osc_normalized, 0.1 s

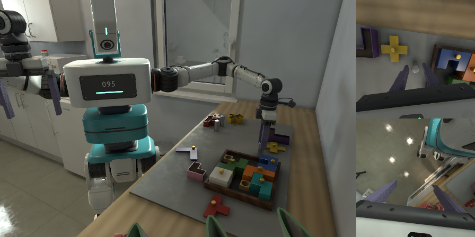R 285 -215 304, 0 0 -100, 0 100 0, 128. L 234 629 69, 0 0 -100, 92 -38 0, 48. Base. Camera 983 119 537, -91 16 -38, 18 98 -1

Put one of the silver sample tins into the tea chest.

[0.000, 0.000, 0.000, 0.000, 0.000, 0.000, -1.00, 0.000, 0.000, 0.000, 0.000, 0.000, 0.000, 0.88, 0.000, 0.000, 0.000]
